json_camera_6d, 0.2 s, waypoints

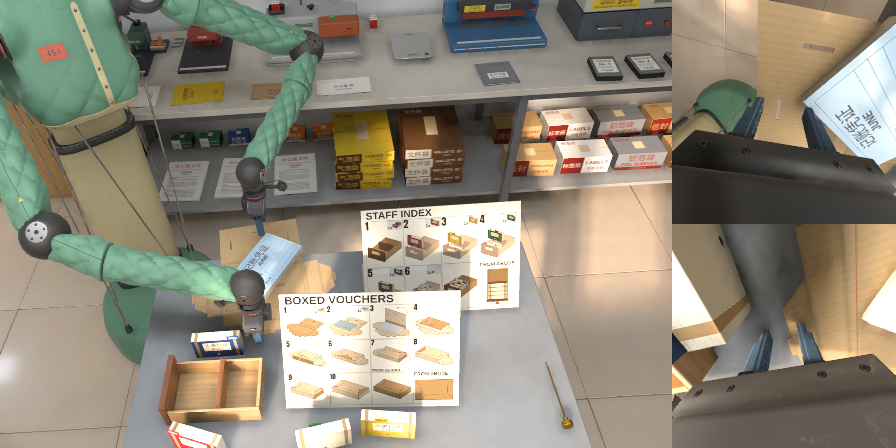R -208 294 1629, 5 67 74, -6 -74 67, 35. L -234 3 1885, 6 74 67, 7 67 -74, 54. Base. Camera 1372, -5 -70 -72
{"right": {"position": [-0.208, 0.294, 1.629], "rotation": [-0.997, 0.080, -0.007, -0.064, -0.740, 0.669], "gripper": 0.035}, "left": {"position": [-0.234, 0.003, 1.885], "rotation": [0.996, -0.091, 0.006, 0.066, 0.671, -0.739], "gripper": 0.054}, "base": [0.000, 0.000, 0.000]}

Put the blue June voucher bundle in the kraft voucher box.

{"right": {"position": [-0.209, 0.294, 1.629], "rotation": [-0.997, 0.082, -0.008, -0.067, -0.745, 0.664], "gripper": 0.036}, "left": {"position": [-0.234, 0.000, 1.881], "rotation": [0.996, -0.087, 0.004, 0.061, 0.674, -0.736], "gripper": 0.054}, "base": [0.000, 0.000, 0.000]}
